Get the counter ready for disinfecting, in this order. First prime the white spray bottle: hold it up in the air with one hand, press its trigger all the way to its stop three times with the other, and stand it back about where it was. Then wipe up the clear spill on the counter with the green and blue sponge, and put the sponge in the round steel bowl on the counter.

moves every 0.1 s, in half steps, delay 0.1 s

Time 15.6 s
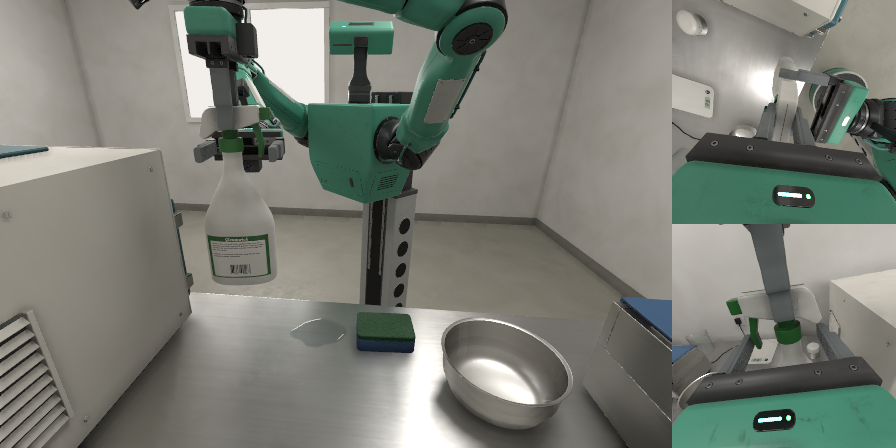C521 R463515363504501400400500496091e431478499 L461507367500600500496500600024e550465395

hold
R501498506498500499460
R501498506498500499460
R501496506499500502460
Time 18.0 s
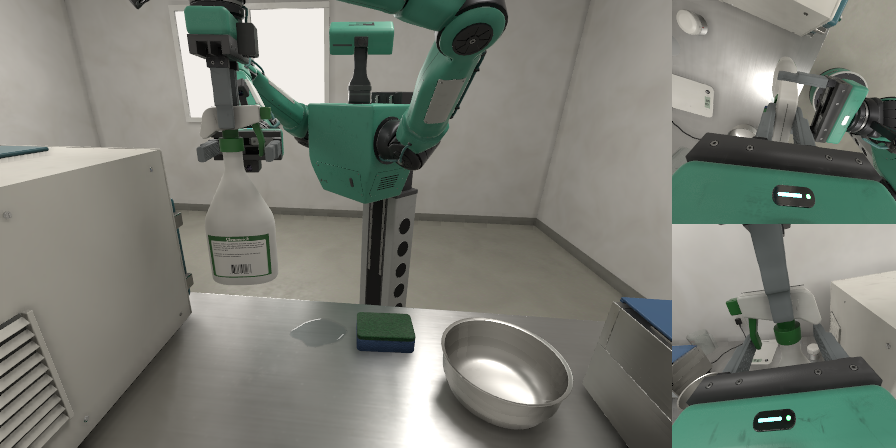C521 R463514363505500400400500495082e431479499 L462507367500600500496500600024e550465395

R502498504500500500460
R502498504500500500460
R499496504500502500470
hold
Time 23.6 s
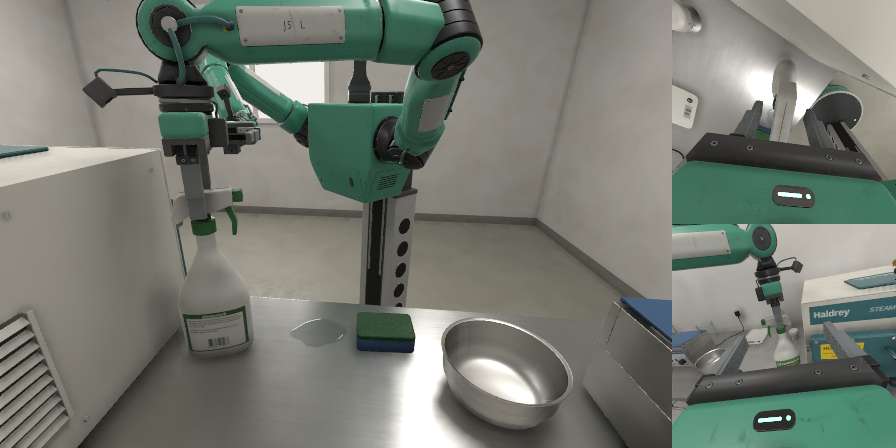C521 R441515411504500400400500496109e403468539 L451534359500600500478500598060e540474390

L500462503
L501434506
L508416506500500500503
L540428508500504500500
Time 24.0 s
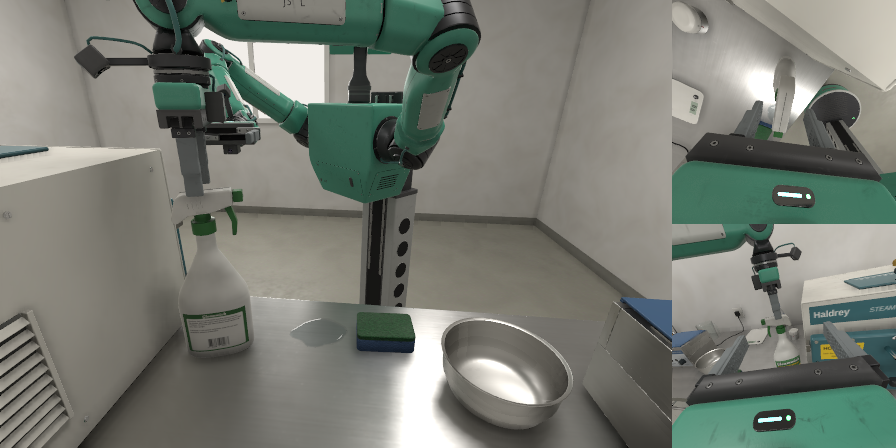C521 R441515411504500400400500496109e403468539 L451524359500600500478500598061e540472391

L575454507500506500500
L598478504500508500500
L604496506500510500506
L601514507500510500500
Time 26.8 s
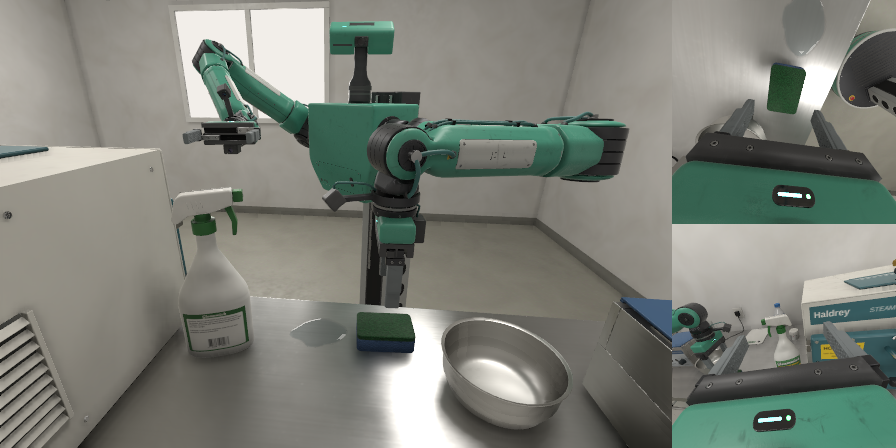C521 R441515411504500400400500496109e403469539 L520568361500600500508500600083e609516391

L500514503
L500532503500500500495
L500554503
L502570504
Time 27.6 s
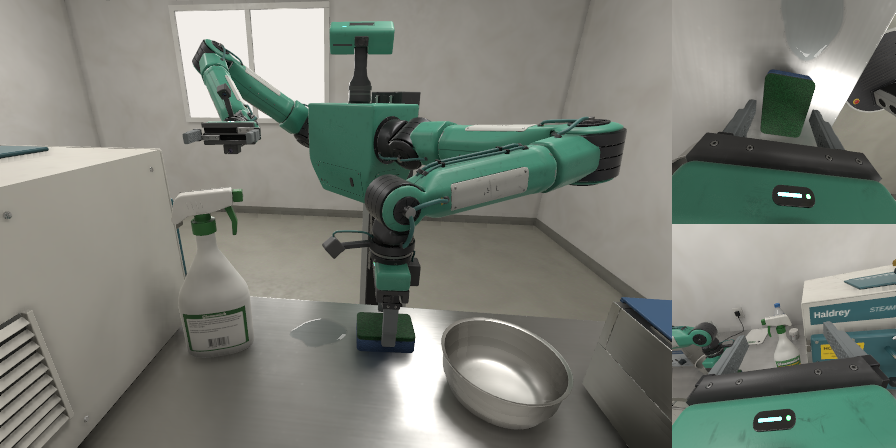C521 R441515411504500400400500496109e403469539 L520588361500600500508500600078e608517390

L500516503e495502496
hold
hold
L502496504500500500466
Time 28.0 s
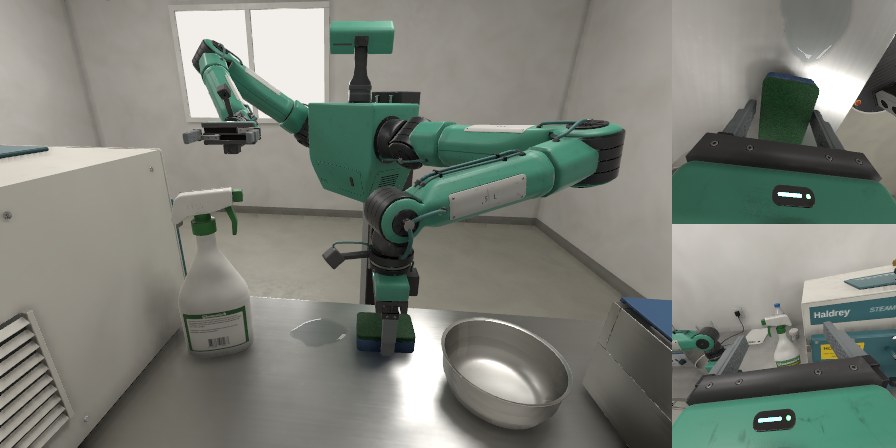C521 R441515411504500400400500496109e403468539 L520591361500600500508500600078e607518389

hold
hold
hold
hold
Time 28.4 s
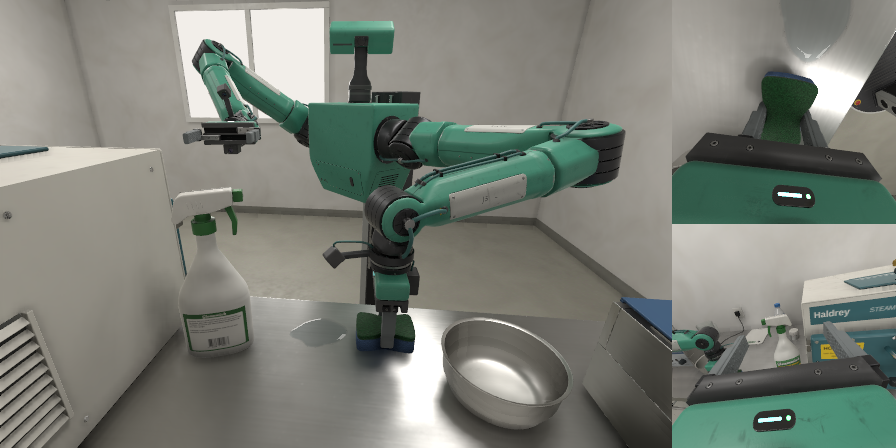C521 R441515412504500400400500496109e403469539 L520591361500600500508500600047e607518390

hold
L496484502500496500500
L488468499500494500500
L469454491499488502500
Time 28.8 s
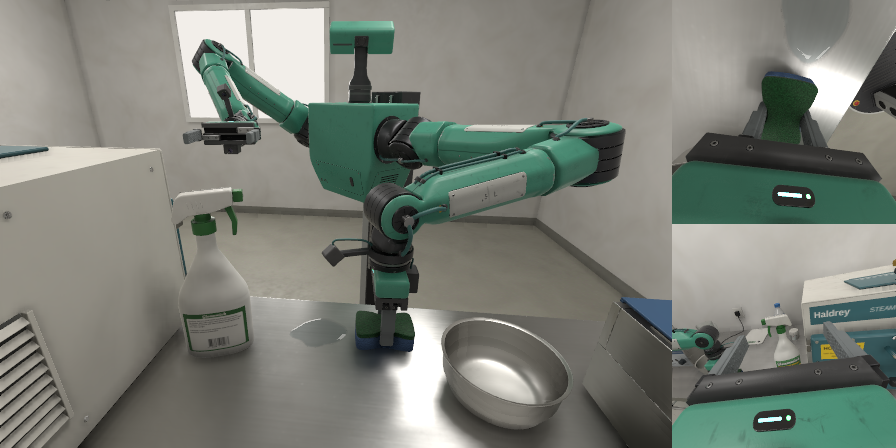C521 R441515411504500400400500496109e403469539 L520589361500600500506500600046e607517389

L444448485499482502500
L421464478498482499500
L409486473498482499500
L409506473500482500500
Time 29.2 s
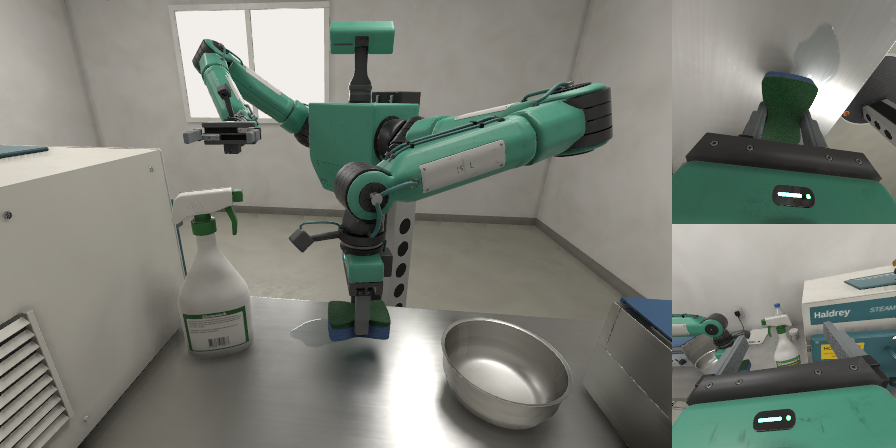C521 R441515412504500400400500496109e403469539 L506581356500600500494500600046e595504385

L418516475500484503500
L445522483499488502500
L470520492499492502500
L488510499
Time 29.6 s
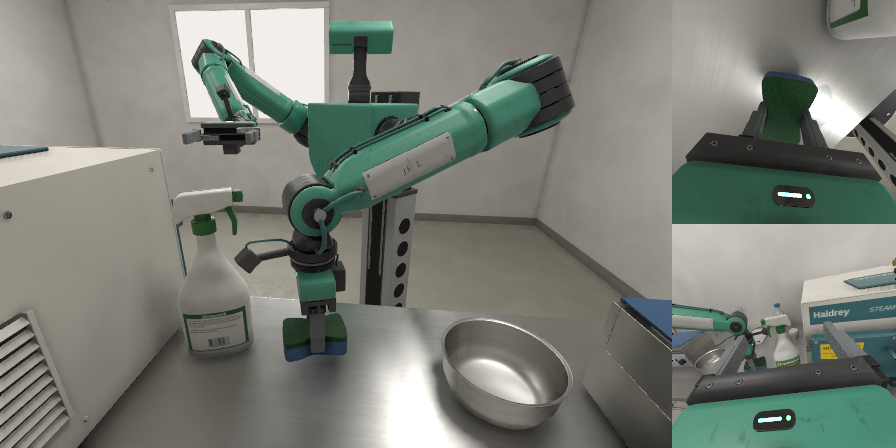C521 R441515411504500400400500496109e403468539 L490585352500600500483500598046e573495381

hold
L503498502
hold
hold
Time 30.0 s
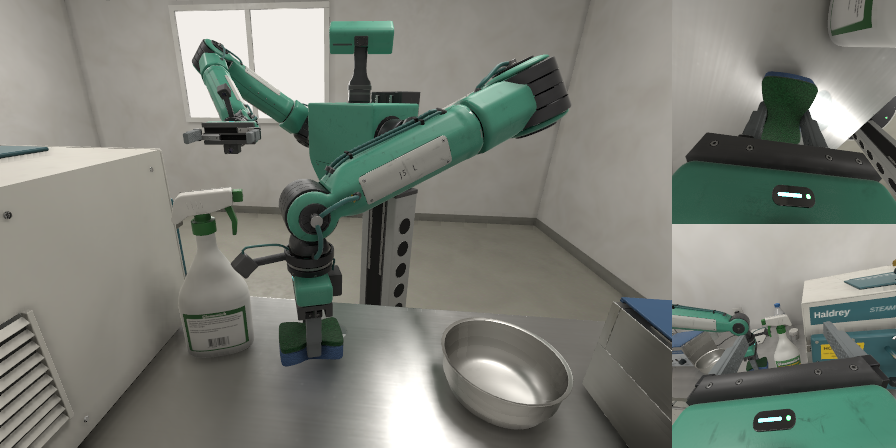C521 R441515412504500400400500496109e403468539 L489586351500600500482500598046e571495380

hold
L500508507
L497518513
L497524520
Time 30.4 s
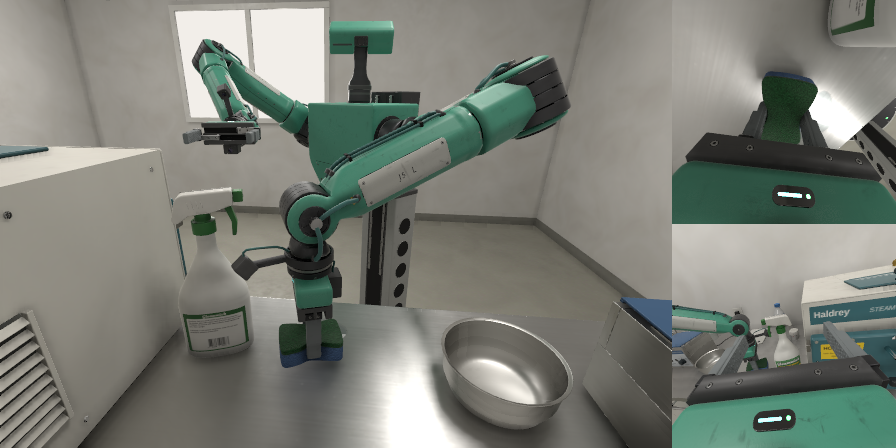C521 R441515412504500400400500496109e403468539 L489588352500600500482500598046e571496380

L498522526
L493512535e480484503
L493504545e479478504
L491500551
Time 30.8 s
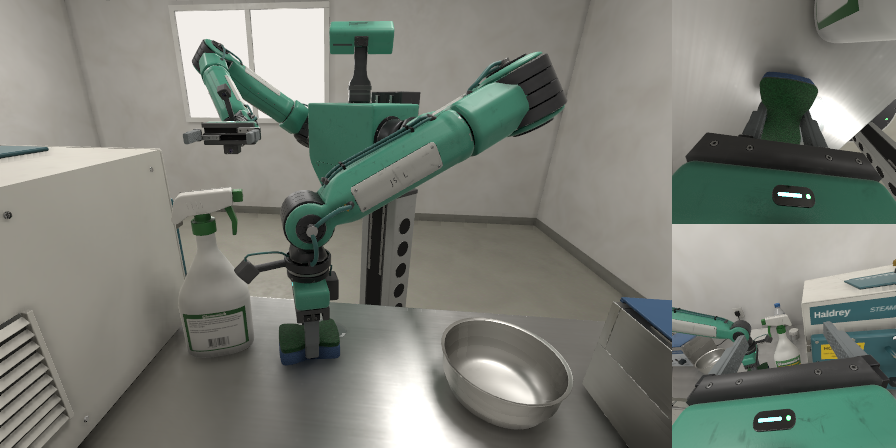C521 R441515411504500400400500496109e403468539 L488592358500600500482500598046e569495380

L491500551
L492502550
L493500548
L498500549
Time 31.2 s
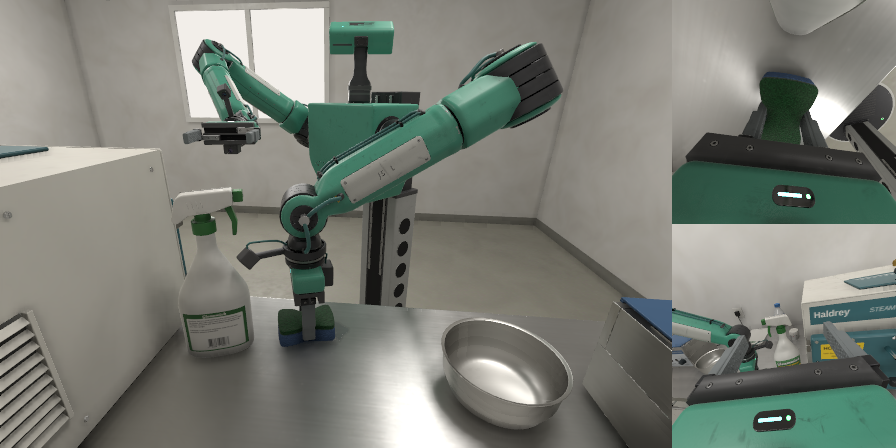C521 R441515411504500400400500496109e403468539 L486592368500600499482500598046e568492381

L506500545
L524500531
L539500518
L545500504
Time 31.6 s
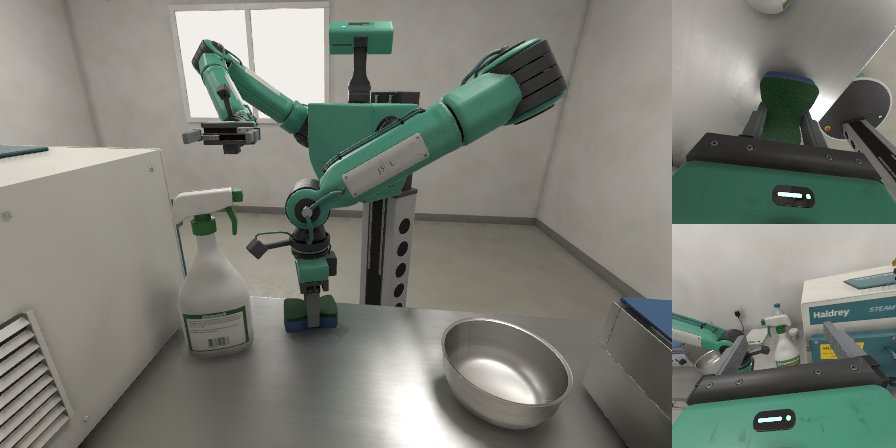C521 R441515412504500400400500496109e403468539 L489592375500600500482500598046e570491382

L542502492
L529502475
L516500462
L511500456
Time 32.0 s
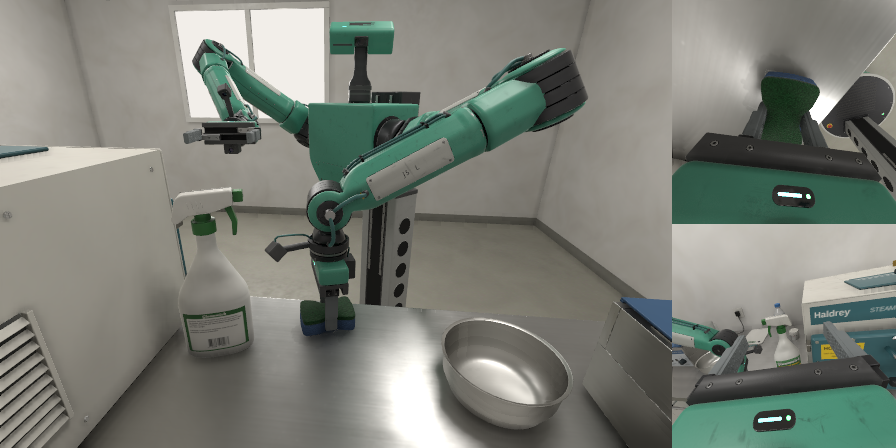C521 R441515412504500400400500496109e403469539 L496592372499600500482500598046e578493383

L511500453
L512500454
L511498456
L509486462
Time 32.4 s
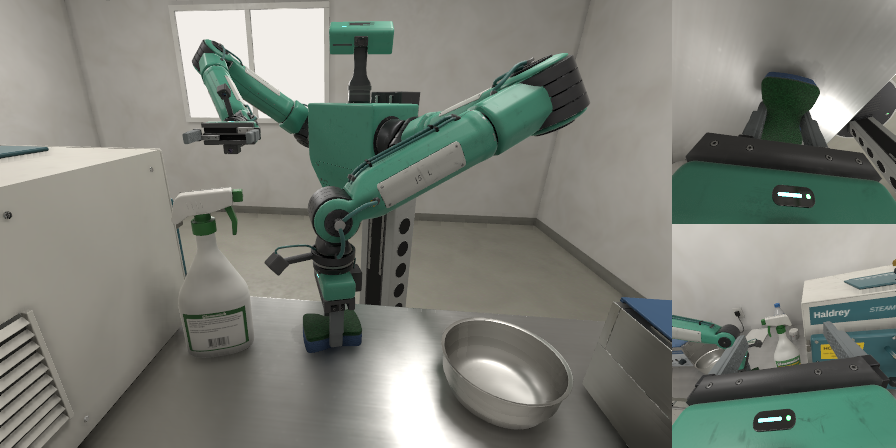C521 R441515412504500400400500496109e403469539 L498592362500600500482500598046e580495382

L509472469
L506464479
L503464490
L501476496
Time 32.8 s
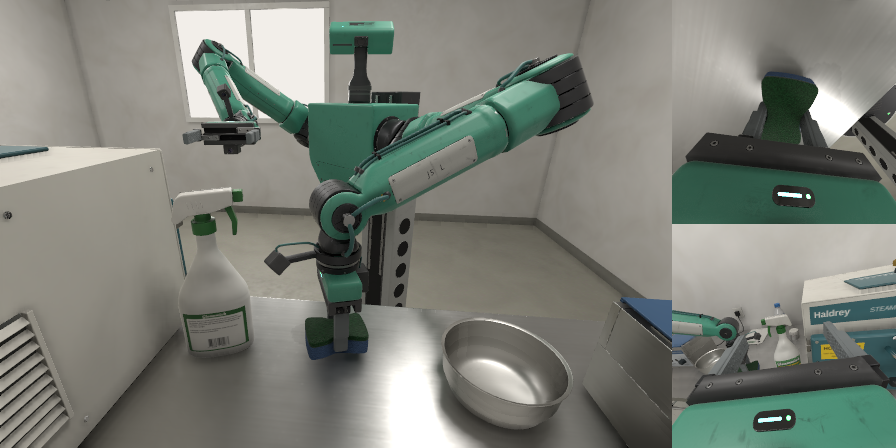C521 R441515411504500400400500496109e403469539 L499586355500600500482500598046e581495383

L500490500
hold
hold
L503484502500498500500
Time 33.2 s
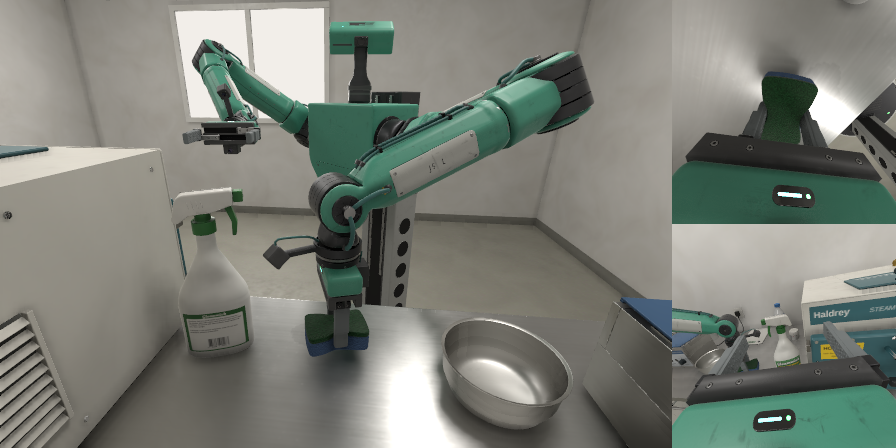C521 R441515411504500400400500496109e403469539 L499585354500600500482500598046e581494383

L507466500500496500500
L516440499500494500500
L525424497500492500500
L547434488500490500500
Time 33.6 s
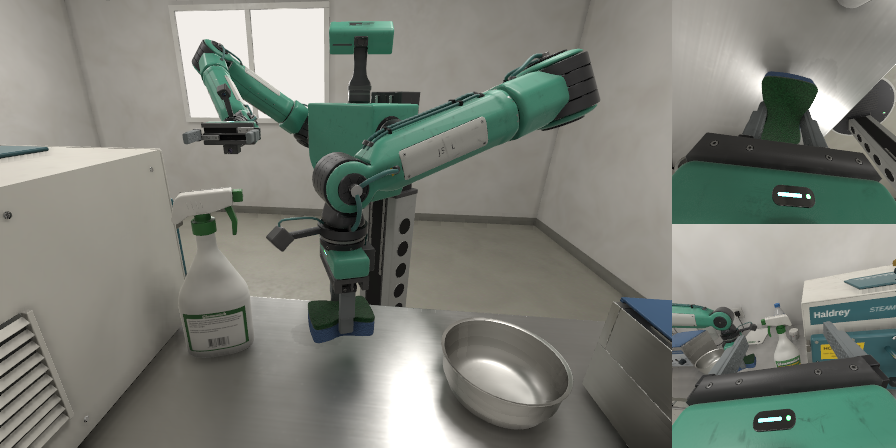C521 R441515411504500400400500496109e403469539 L502575354500600500478500598046e585493385

L571454479498488499500
L588476471500488500500e571554516
L594492469501488498500e571574516
L596500470500490497500
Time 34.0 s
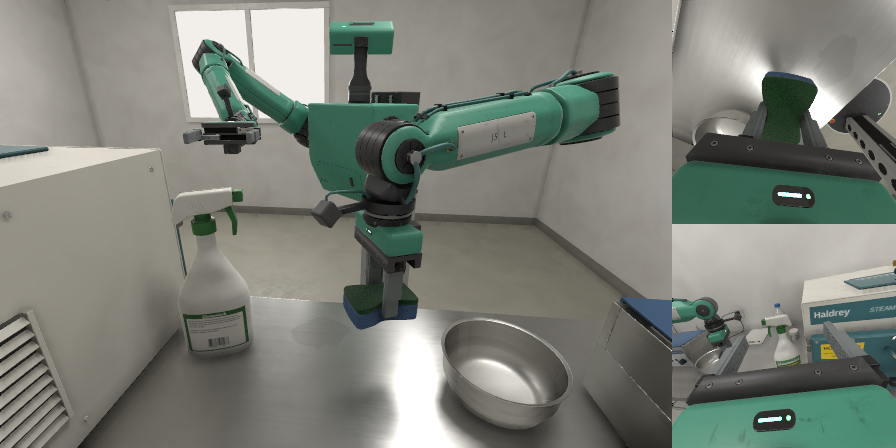C521 R441515412504500400400500496109e403469539 L518567348499600500470500595046e600500389

L595500472500490497500
L592500472500490500500
L593500471500490500500
L592502472500490497500e513606520
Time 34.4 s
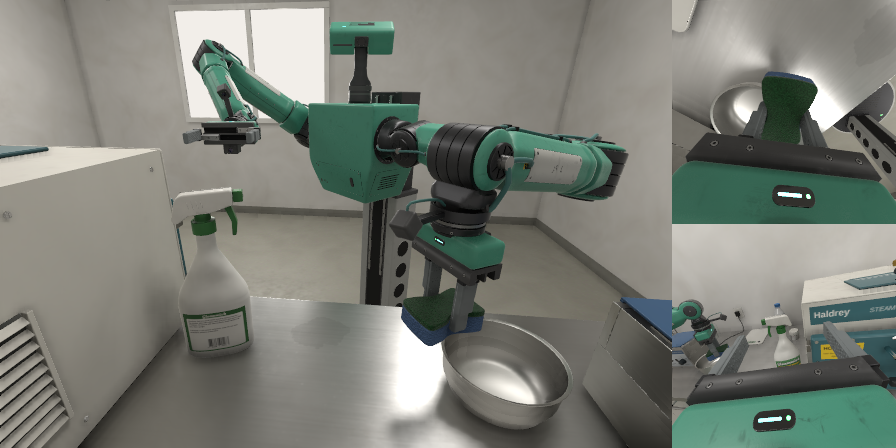C521 R441515412504500400400500496109e403469539 L538567340499600500463499593046e613525393

L585502475500490497500e514560521
L563500483500494497500e513522515
L542498492500496497500e510502507
L521496496e503494500
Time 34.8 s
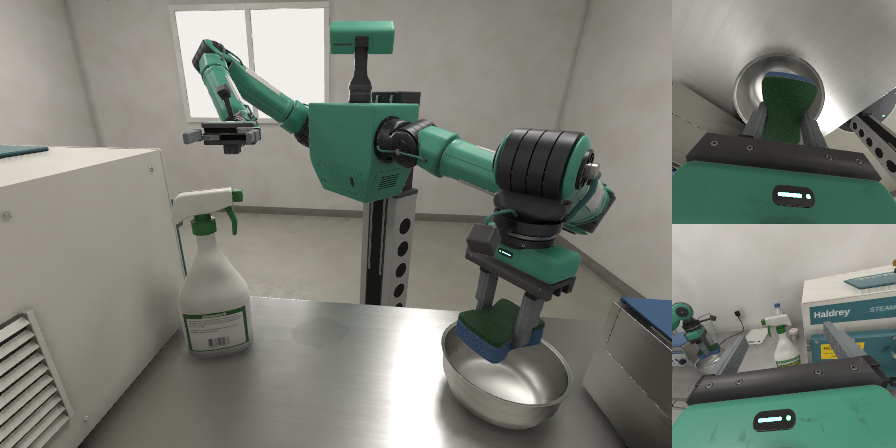C521 R441515411504500400400500496109e403469539 L554567335499600500458499591046e616543397

hold
hold
hold
L502514504
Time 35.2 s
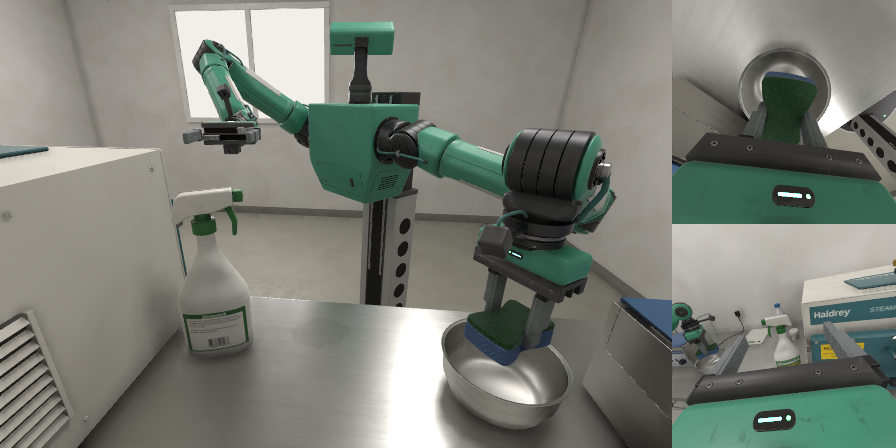C521 R441515411504500400400500496109e403469539 L555567334500600500457500590046e616543398

L502534504
L502554504
L505566504
L505566504
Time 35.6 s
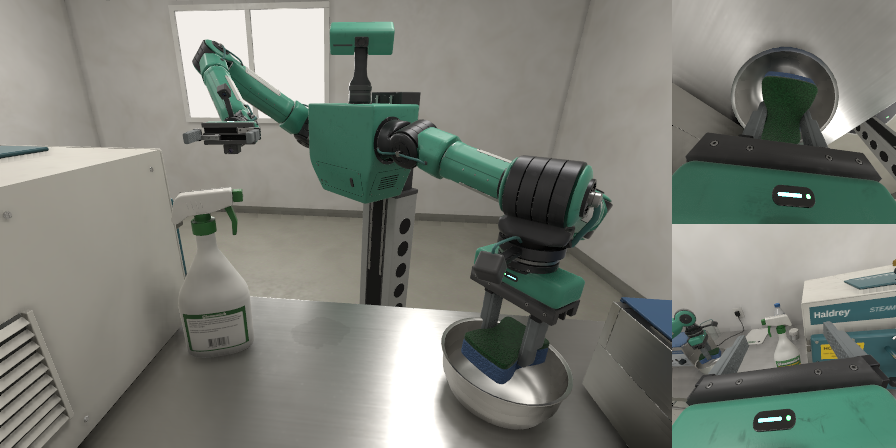C521 R441515411504500400400500496109e403469539 L556577334500600500457500590046e617547399

L502556504
L502542504
L500526503
L500512503
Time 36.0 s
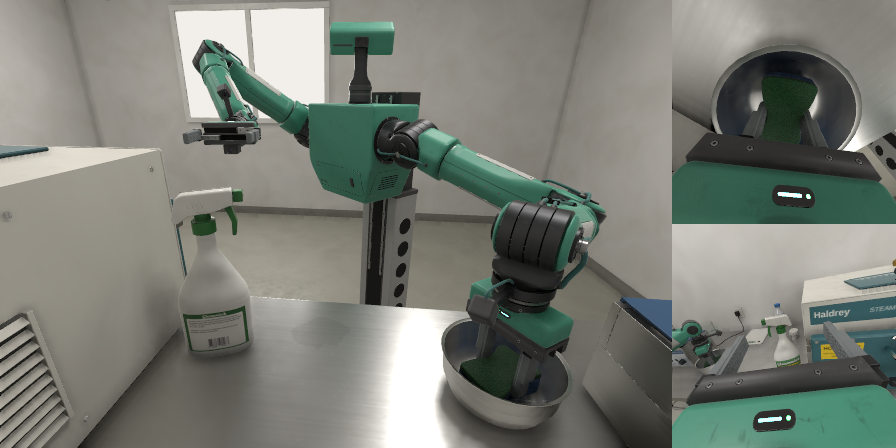C521 R441515411504500400400500496109e403469539 L556589334500600500457500590046e618552402

hold
hold
L500498503500500500528
hold
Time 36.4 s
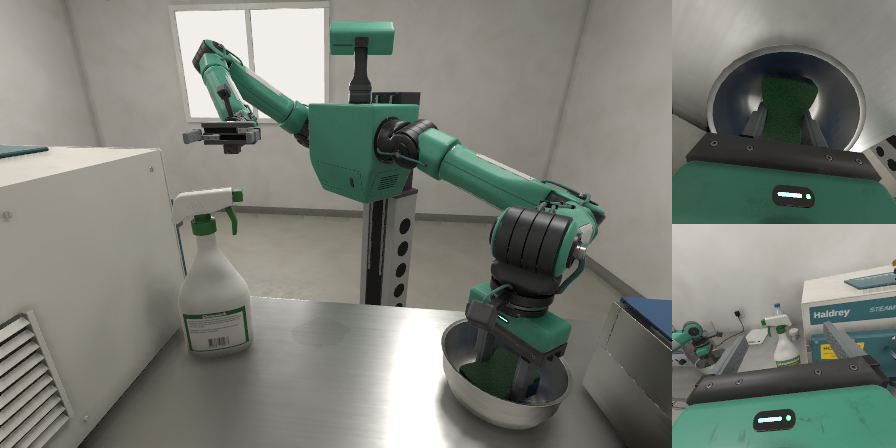C521 R441515412504500400400500496109e403469539 L556590334500600500457500590046e618553402

hold
hold
L500488503
L500474503
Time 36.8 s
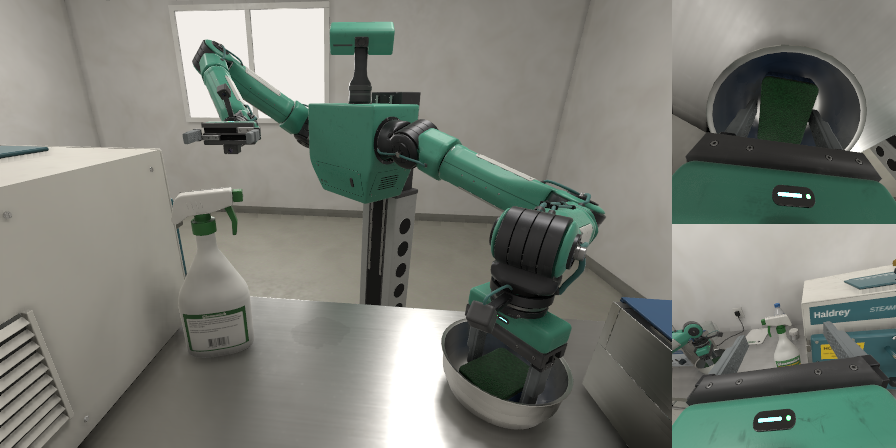C521 R441515411504500400400500496109e403469539 L556590334500600500457500590074e618553402

L499452504
L501430506e500468490
L502418507e501458488
L500414513e497458485
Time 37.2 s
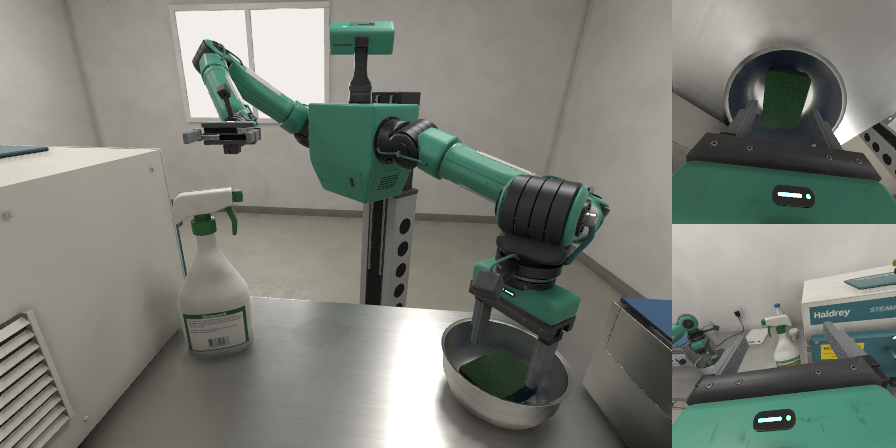C521 R441515411504500400400500496109e403469539 L556578334500600500457500590074e618549400

L500416530500500500504e502472494
L500424553e510478503
L499438567500500500505e519482512
L499452570e525476517
